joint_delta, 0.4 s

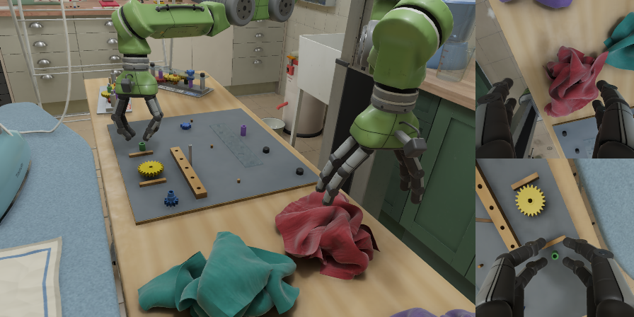R joints -22 52 26 15 41 -102 77, 671 81 64, 8 20 -98, 92 -40 0, 26, tips 18 -21 147, 18 21 146, -18 21 147, -18 -21 147. L joints 49 -6 97 21 123 144 -124, 377 536 122, 0 0 -100, 95 -32 0, 126, tips 18 74 147, 18 -74 147, -18 -74 147, -18 74 147. Torso joints 703. Base. Camera 787 893 454, -37 -79 -49, -91 40 4

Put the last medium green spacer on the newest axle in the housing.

R498483507500476527563499t500500500i500500500m500500500r500500500 B500500500
